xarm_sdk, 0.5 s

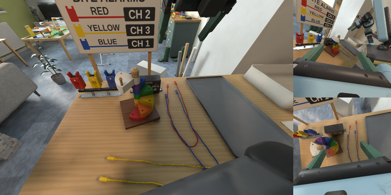R 484 -192 347, 47 -3 -88, -8 -100 -1, 110. L 318 323 328, 46 -88 -7, -85 -46 23, 110. Base. Head -15 46. Camera 219 -21 421, 67 -18 -72, -26 -97 0
right.set_servo_cartesian([483.9, -192.1, 347.2, -179.5, -28.1, -5.0])
right.set_gripper_position(850)
left.set_servo_cartesian([318.0, 323.4, 328.4, 106.6, -75.9, 11.3])
left.set_gripper_position(850)
base.move(0.0, 0.0, 0.0)
head.move(-15.1, 46.0)

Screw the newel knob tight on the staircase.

finish()
